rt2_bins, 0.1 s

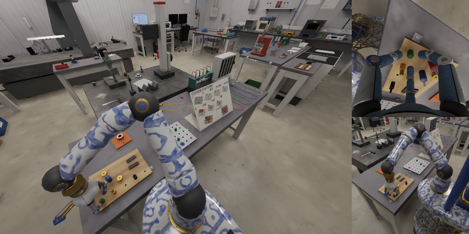R 322 288 63, -1 0 -100, 100 -4 -1, 39, tips 0 -28 147, 24 14 146, -24 14 147. Base. Camera 5 100 685, 57 -45 -68, -62 -79 0

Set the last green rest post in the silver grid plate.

0 128 128 122 128 128 128 197 128 131 128 125 126 128 131 126 128 128 128 128
